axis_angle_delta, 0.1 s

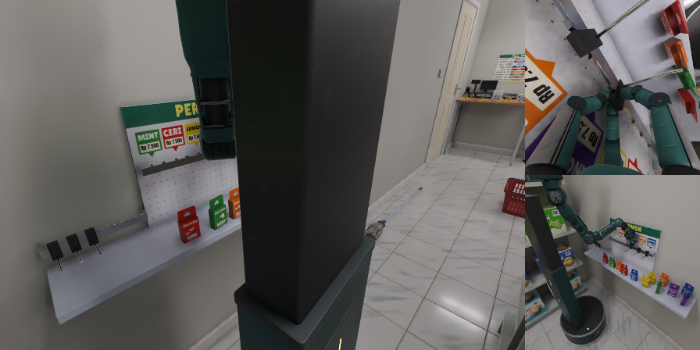R 481 -332 244, 29 -3 -96, -39 91 -14, 7, tips 0 -7 152, 19 11 152, -6 3 153. Base. Camera -264 277 508, 61 -70 -38, -76 -65 -3

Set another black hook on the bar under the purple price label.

position: 0.1 0.0 -0.6; rotation: 0.28 -0.89 -0.36 0.2; gripper: 0.0; thumb: 0.0 1.1 -0.6; index: -1.5 -0.9 -0.7; middle: 1.6 -0.9 -1.1
base: 0.0 0.0 0.0
